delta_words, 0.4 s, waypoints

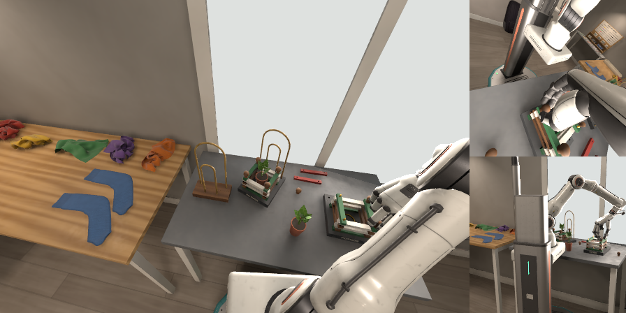R 535 646 312, -1 100 0, -91 -1 -41, 21, tips 22 47 176, 35 87 178, 8 92 179, -14 60 80, -31 60 72. Base. Camera 792, 0 70 71, 100 0 0

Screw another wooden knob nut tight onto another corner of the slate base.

R right 1 down 1 away 3 ccw 41 open 9t500494501i499505500m500503499r500498508l502496510
